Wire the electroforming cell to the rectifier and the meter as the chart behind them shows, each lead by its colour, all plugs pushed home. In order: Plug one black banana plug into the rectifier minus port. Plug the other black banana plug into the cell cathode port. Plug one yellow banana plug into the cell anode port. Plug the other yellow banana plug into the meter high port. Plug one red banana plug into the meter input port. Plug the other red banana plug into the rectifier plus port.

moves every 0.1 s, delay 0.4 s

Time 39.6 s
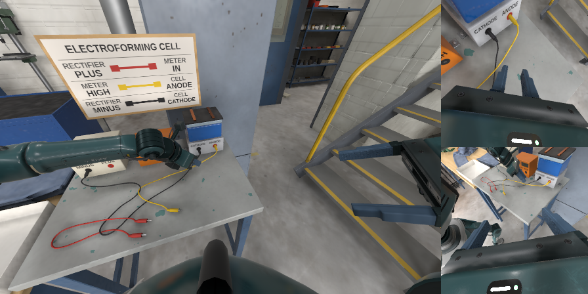C539 R555554291422552536538493592110e619588234 L474602347538579548579499438028e387548287

L484505476501519498500
L484505476501518498500
L484505475501518498500
L484505475501519498500
L484504476501519498500
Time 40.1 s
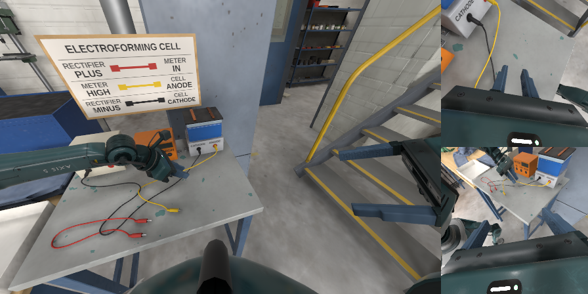C539 R555554291422552536538493592110e619588234 L466603335554578533554498416028e377548274

L484505476501518498500
L484506476501517498500
L486509479501515498500
L490513485500512499500
L494513491500508500500
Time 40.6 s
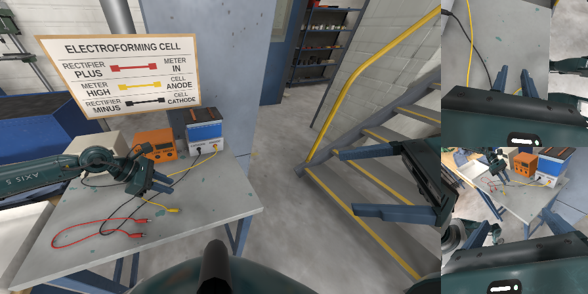C539 R555554291422552536538493592110e619588234 L457606321565575514522499403028e370549262

L497508496
hold
L500500500
hold
L503502500
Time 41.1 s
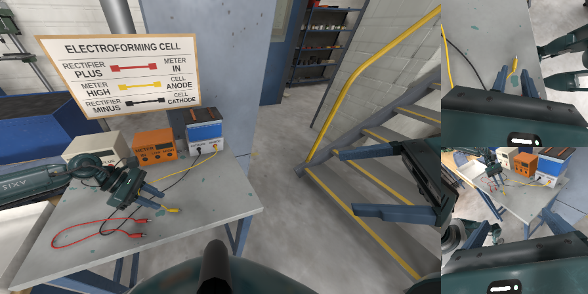C539 R555554291422552536538493592110e619588234 L451611312568573498498500400028e368551257

L509508500
L515513499e505503512
L518516499500501499500e506505514
L517516500e506507513
L513514500e505506510
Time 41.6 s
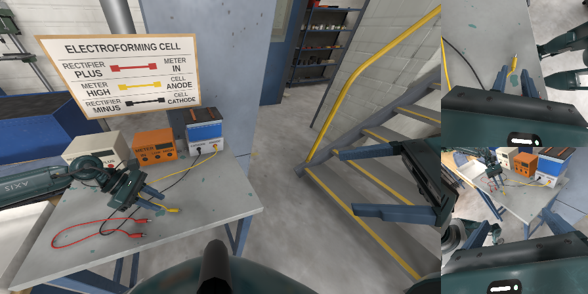C539 R555554291422552536538493592110e619588235 L452612312568573498498500400028e368551257

L508510499
L504507499
L501504500
L499502501
L499502500
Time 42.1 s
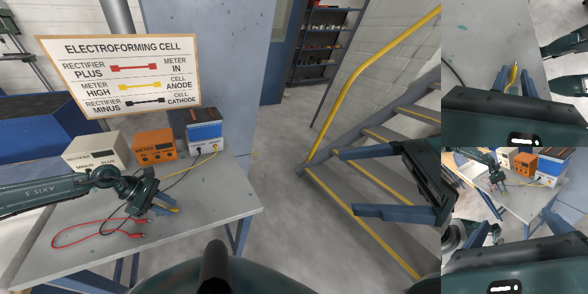C539 R555555291422552536538493592110e618588234 L460621311569572497497499400028e372555264

L500501500
hold
L500501500500500500472
hold
hold
hold
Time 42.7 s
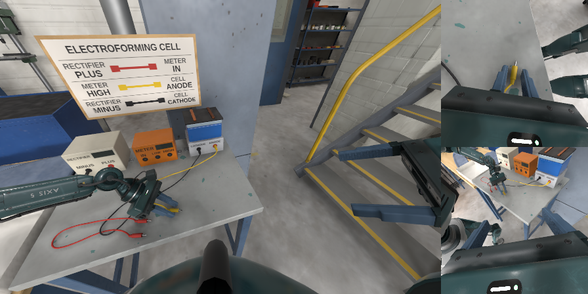C539 R555555291422552536538493592110e618588234 L460622311569572497497500400028e372555265

hold
hold
hold
hold
L500490502500498500500
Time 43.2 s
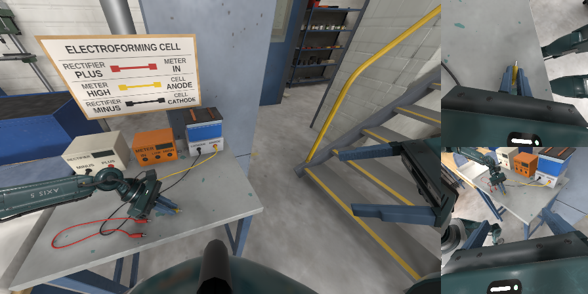C539 R555555291422552536538493592110e618589234 L460622311569572497497500400011e372555265

L500479505500495501500
L499479510501490500500
L498486514500485500500
L497491517500482500500
L496493518500481500500
L496494518500481500500
L496494519500481500500
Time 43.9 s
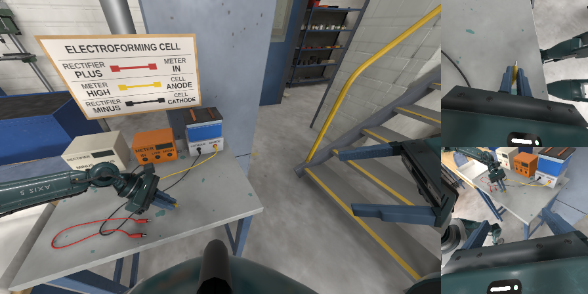C539 R555555291422552536538493592110e618588234 L460616313569573503505500400011e371553263

L496494518501481500500
L496494518501481500500
L496494518500480499500
L496493518500480499500
L495494517500481500500e503499507
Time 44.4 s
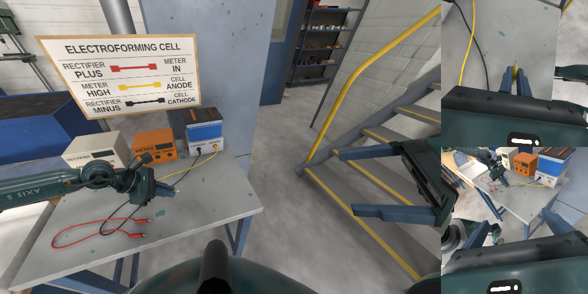C539 R555555291422552536538493592110e618588234 L458612323563573526539500408011e370551261

L495494517500481500500
L494496518500480500500
L494499517500480500500
L495501517500481500500
L495503517500481500500
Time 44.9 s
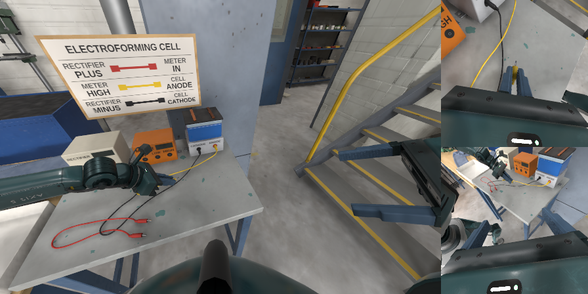C539 R555554291422552536538493592110e619588235 L456608334548572549571500430011e371550264

L494504516500480500500
L494503516500480500500
L494503515500481500500
L494504515500481500500e513506517
L494504515500481500500
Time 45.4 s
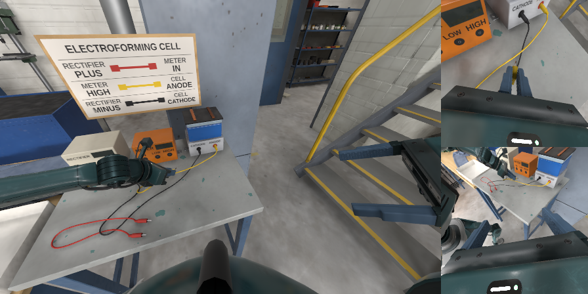C539 R555554291422552536538493592110e619588235 L453608343527573563591500460011e375555271

L494503515500481500500
L494504514500481500500
L494504514500481500500
L495504514500483500500
L495504513500485500500
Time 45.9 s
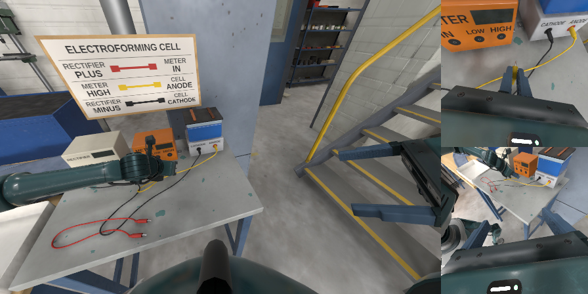C539 R555555291422552536538493592110e618589234 L450610351506573569600500491011e381559278

L495504514500490500500
L495503514500494500500
L496502509
L499501503
hold
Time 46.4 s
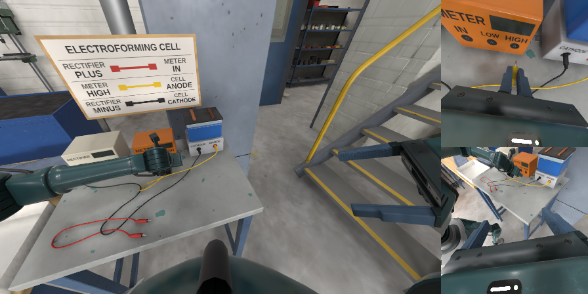C539 R555555291422552536538493592110e618589234 L446612359483573567597500524011e390563287

hold
L498501504
L495501507500501500500
L496500507
L498500505
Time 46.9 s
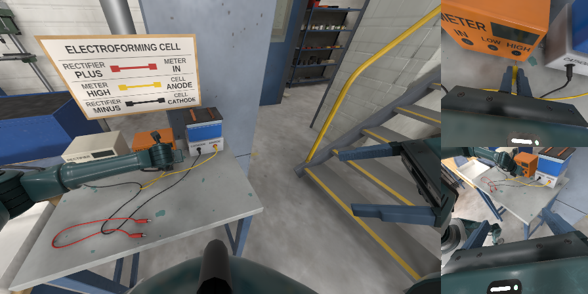C539 R555555291422552536538493592110e618589234 L445613363480573566596500529011e393564288

hold
L500500501
hold
hold
L499499501
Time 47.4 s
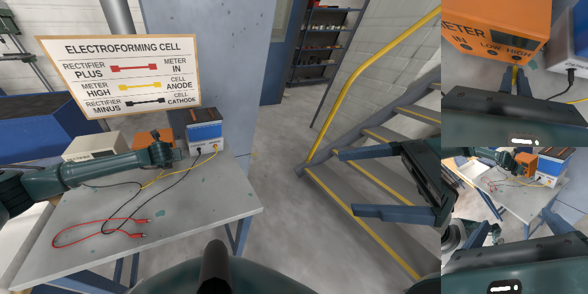C539 R555555291422552536538493592110e618589234 L444614365480573566596500529011e393564288

L498499503
L498500505e500496502
L499500505
L498500505
L498499505
L497498506
L497498507
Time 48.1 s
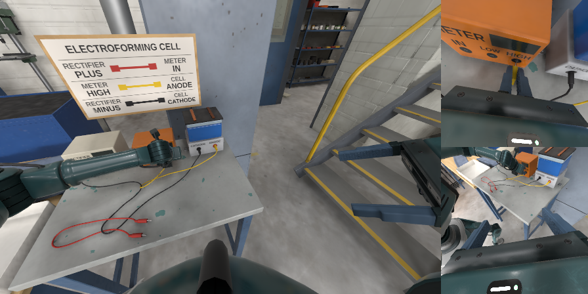C539 R555554291422552536538493592110e619588235 L443613367480573566596500529011e393563289

L496498508
L496498508
L495498509
L495498511
L495498511
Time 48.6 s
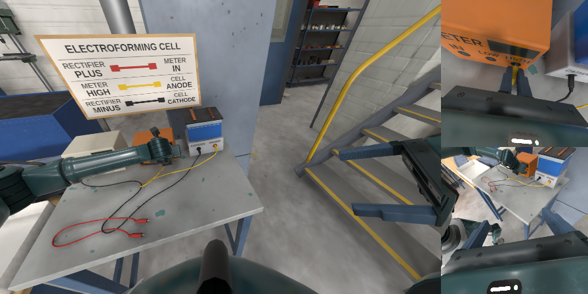C539 R555554291422552536538493592110e619588235 L442613369481573565596500528011e393562290

hold
hold
L497498504
L498499501
L499500500
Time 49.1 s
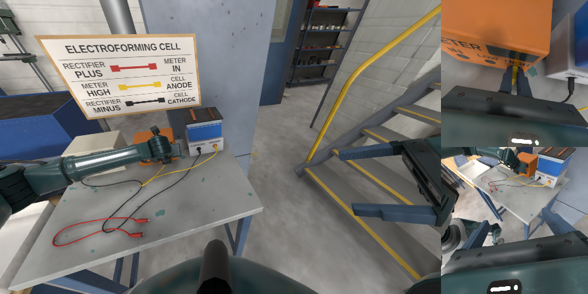C539 R555554291422552536538493592110e619588235 L442613371481574564596500528011e394562290

L500500499
hold
hold
L500500499500500500517
hold
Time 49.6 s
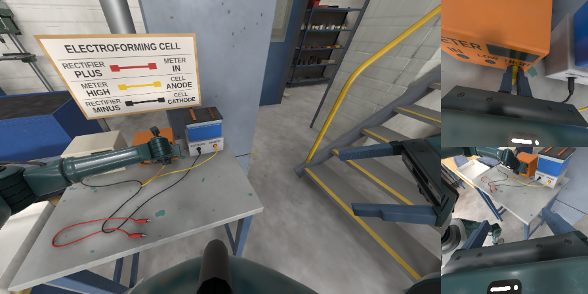C539 R555554291422552536538493592110e619588235 L442613370481573566596500528011e393563290

hold
hold
L501496496
L503488489
L503482481500504500500
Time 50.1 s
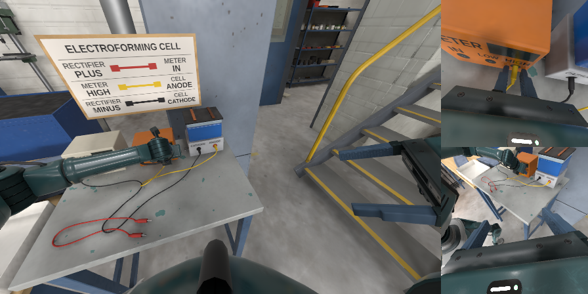C539 R555554291422552536538493592110e619588235 L442613370481573566596500528028e393563290

L502481475499510501500
L499485474498514501500
L497491477498516500500
L495496480498518500500
L494497480497519501500e479488475
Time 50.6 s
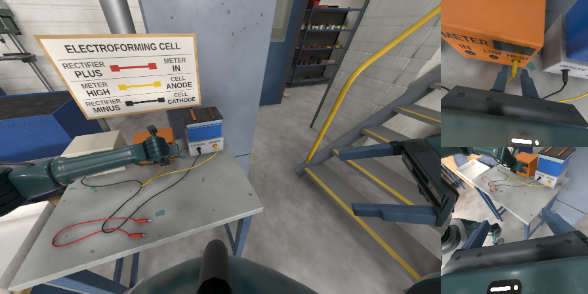C539 R555554291422552536538493592110e619588235 L443607362485573567598501522028e388560286

L495497480497518501500e480486475
L495497480497518500500
L494498480497518500500
L494498479498518500500
L495497479498519500500
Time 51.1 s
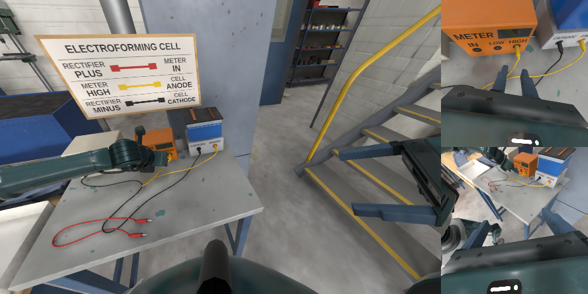C539 R555554291422552536538493592110e619588235 L441604351504575566600502492028e378556275

L494497479497519501500
L494498479498518501500
L494499479498518500500
L494501478499519500500
L494502479500519499500
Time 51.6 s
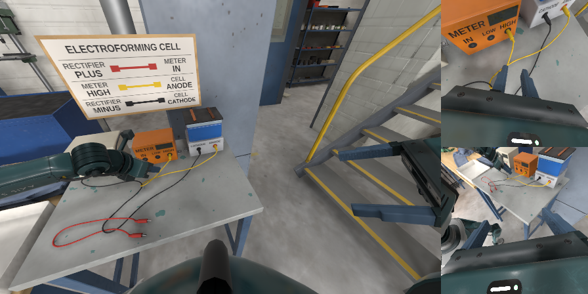C539 R555555291422552536538493592110e618589234 L438603340525578557591501459028e370550261

L494504479500518499500
L494505479501518499500
L494505478501519498500
L493505478501519498500
L493505478501519499500
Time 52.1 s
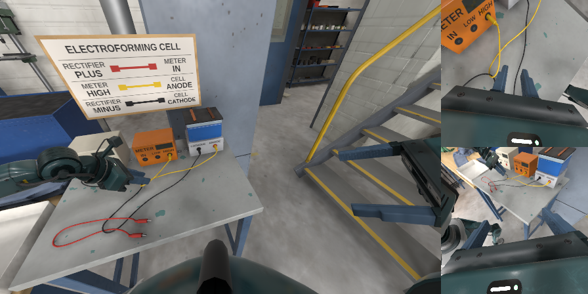C539 R555555291422552536538493592110e618589234 L435603328543579544572500430028e365547248

L494505478500519499500
L494505478500519498500
L493505478501519498500
L493505478501518498500
L494506479501517498500
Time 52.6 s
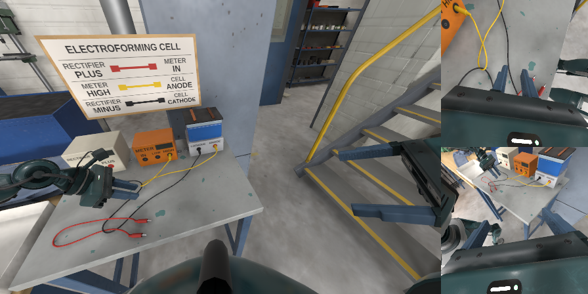C539 R555555291422552536538493592110e618588234 L431605316558577528544500410028e364545238

L494509482501515499500
L496514486500511500500
L498513492500507500500
L499507497
hold
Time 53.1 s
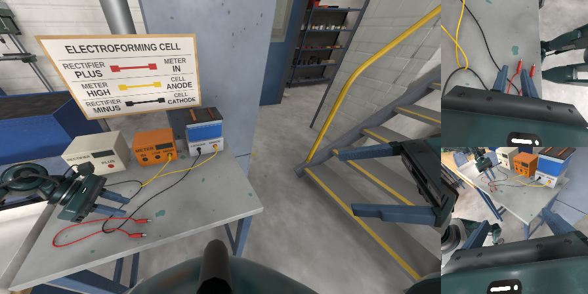C539 R555555291422552536538493592110e618588234 L428608305567574509513500401028e363545235

hold
L500500500
L504503500
L512508501500499500500
L518512501499498499500
L521515501
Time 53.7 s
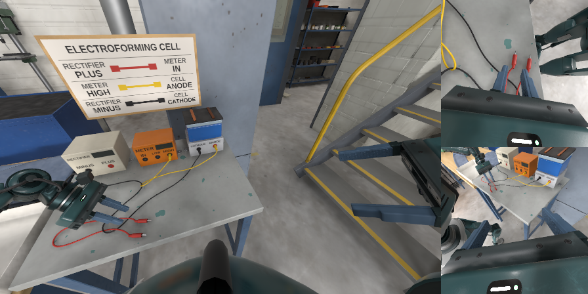C539 R555555291422552536538493592110e618588234 L427612302567574503504501400028e364545235

L518516501500499500500
L514513501
L508509501
L503506500
L500504500
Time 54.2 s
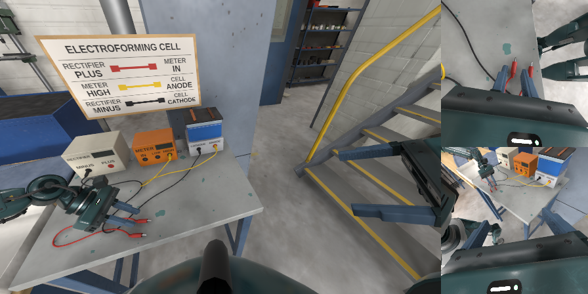C539 R555555291422552536538493592110e618588234 L435618302568573504506500400028e364547240

L500502500
L500501500
L500501500500500500472
hold
hold
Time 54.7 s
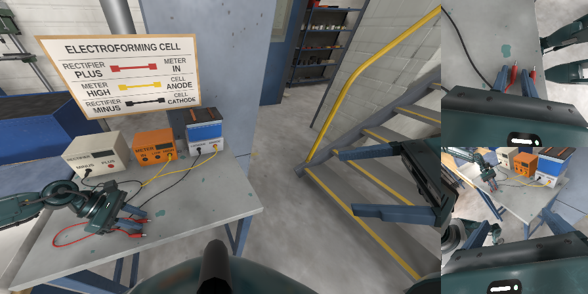C539 R555555291422552536538493592110e618588234 L437622302568574504506500400028e365550243

hold
hold
hold
hold
hold
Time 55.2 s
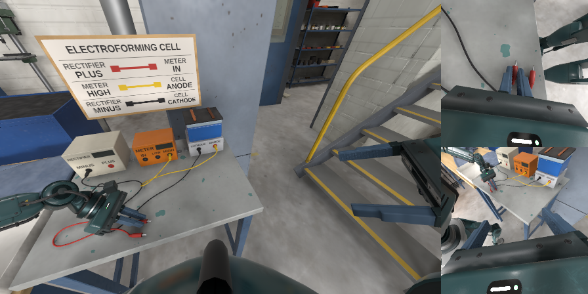C539 R555555291422552536538493592110e618589234 L437622302568574504506500400011e365550243

L500490502500498500500
L500480504500496500500
L498480509500491500500
L497486514500486500500
L496490518500483500500
L495492519500482500500
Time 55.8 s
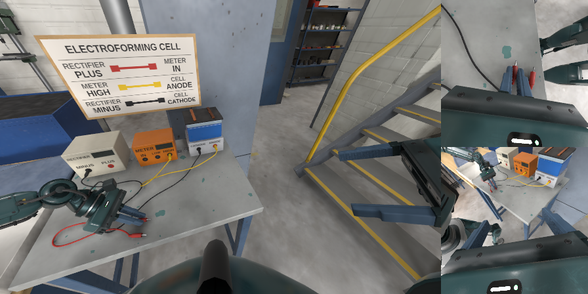C539 R555555291422552536538493592110e618588234 L437619303568574505508500400011e364549242

L495494519501481500500
L495494518501481500500
L495494518500482500500
L495494518500482500500
L495494518500482500500
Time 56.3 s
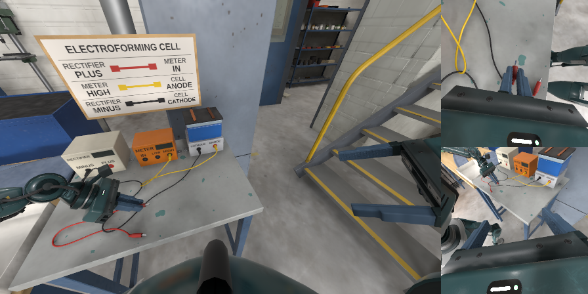C539 R555555291422552536538493592110e618588234 L435613311563574524536500407011e364547239

L495494518500481500500
L494494518500481500500
L494494517500481500500
L494496517500481500500
L494499517500482500500e501502512
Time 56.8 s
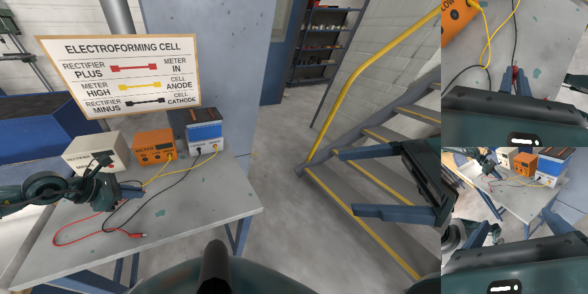C539 R555555291422552536538493592110e618588234 L432609322549574546568500427011e364547239

L494501517500482500500e502502515
L493502517501481500500e503503516
L493504517501481500500
L494504516500481499500
L494504516500481499500
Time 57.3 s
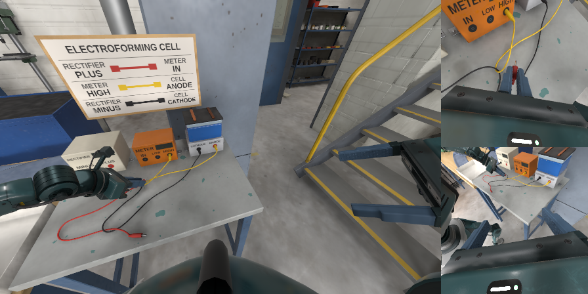C539 R555555291422552536538493592110e618588234 L430608331533574558587500451011e364548243

L493504516500481500500
L493503516500482500500
L493503515500482500500
L493503515500481500500
L494504514500482500500
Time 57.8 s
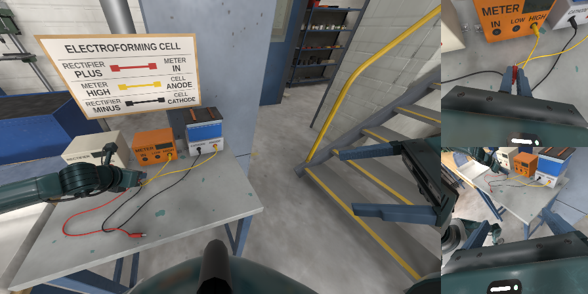C539 R555554291422552536538493592110e619588235 L426610340511574567599500484011e367550252

L494504514500484500500
L494504514500487500500
L495504514500491500500
L496504513500494500500
L497502508
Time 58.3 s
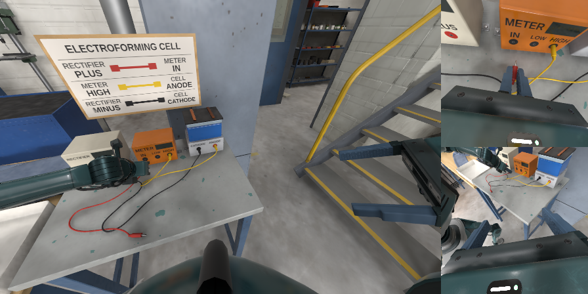C539 R555554291422552536538493592110e619588235 L422612348488574567598500518011e372555264

hold
hold
L500500500
L500500501
L498501506500500501500
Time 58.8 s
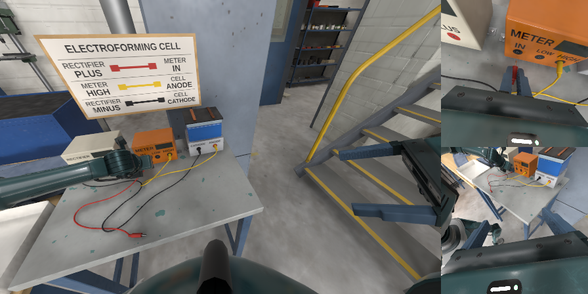C539 R555554291422552536538493592110e619588234 L420613354480574565595500530011e376558271

L497501510
L498501509
L498500506e501496503
L499500503
hold
hold
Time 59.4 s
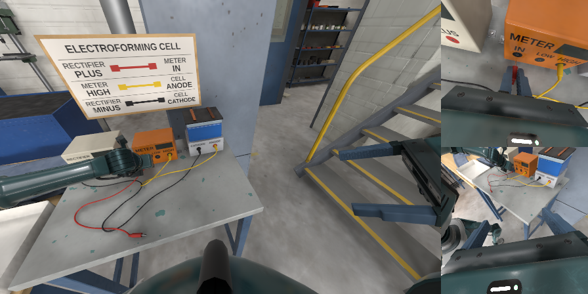C539 R555554291422552536538493592110e619588234 L419613357479574565595501530011e377558272

hold
L499500501
L499500503
L499499504
L498499505
L498500505
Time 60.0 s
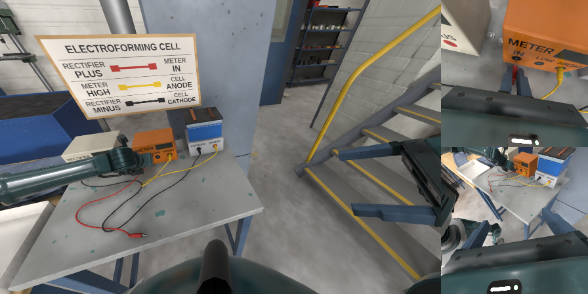C539 R555555291422552536538493592110e619588234 L419614358479573565595501530011e377557273

L498500505
L497500506
L497499507
L496499507
L496499508
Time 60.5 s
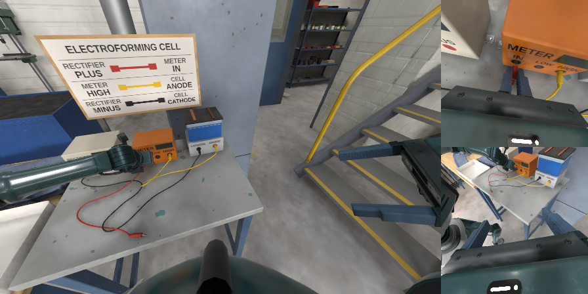C539 R555555291422552536538493592110e618588235 L418614360479574565595500530011e377557274

L495499509
L495499511
L495499511
hold
hold
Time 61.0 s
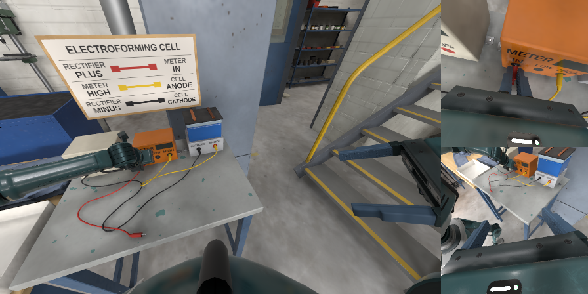C539 R555555291422552536538493592110e618588235 L418614362480575564596500529011e378557275

L497499504
L499500501
L500500500
L500500498
hold
hold
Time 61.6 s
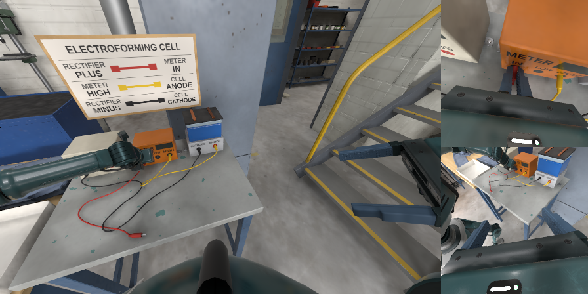C539 R555555291422552536538493592110e619588235 L417614362480574564596500530011e378557275

hold
L500500498500500500517
hold
hold
hold
hold
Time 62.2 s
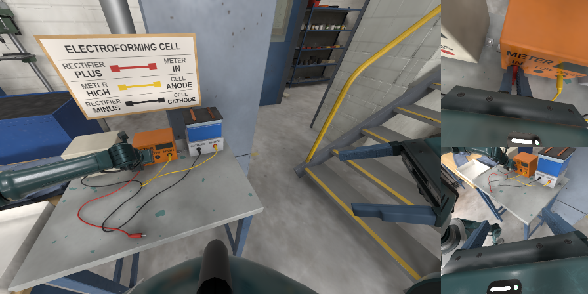C539 R555555291422552536538493592110e619588234 L417614362480573565596500530011e378558274

hold
L502496496
L504488490
L505482482499503500500
L506481475499509500500
L506484473499514500500
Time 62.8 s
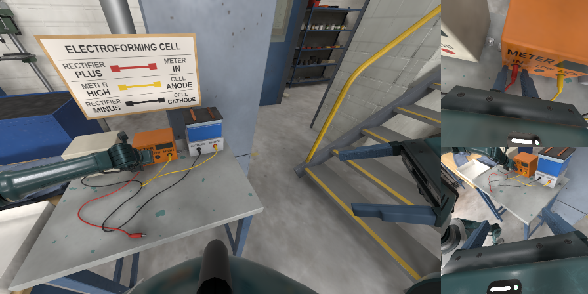C539 R555555291422552536538493592110e619588234 L418614362480573565595500530028e377558274

L505490476498517500500
L504495479497518500500
L504497480498518500500
L504498479498518501500
L503498478497519501500
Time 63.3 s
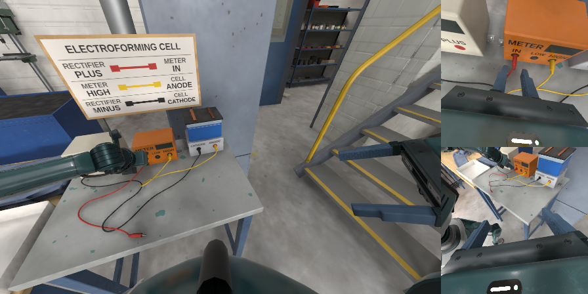C539 R555555291422552536538493592110e619588234 L420606351487574566598501518028e372554266

L503497479497519500500
L504497479498518500500
L504497478498518500500
L503497477497518500500
L503498478498519500500
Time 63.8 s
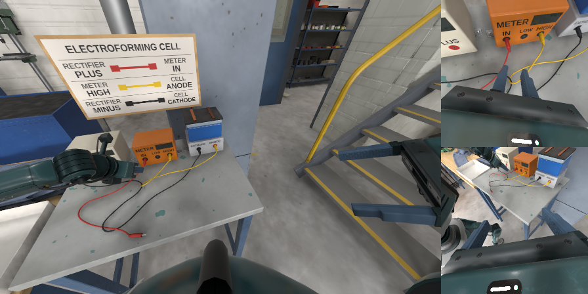C539 R555555291422552536538493592110e619588234 L422604339509577563599502484028e366549252

L503499478499519500500
L503501478499518500500
L503503477500518499500
L503504477500519499500
L503505477500519499500
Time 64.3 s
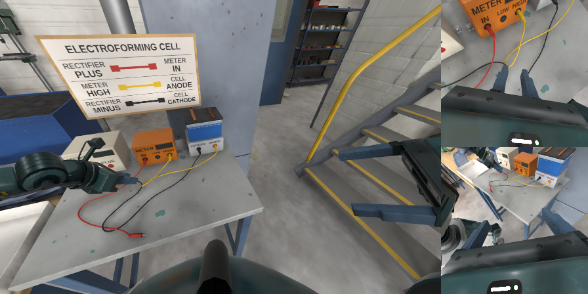C539 R555555291422552536538493592110e619588234 L424602327530579553587500451028e364545239

L503505478501519498500
L503505478501519498500
L502505477501519499500
L502505477501519499500
L503504476500518498500
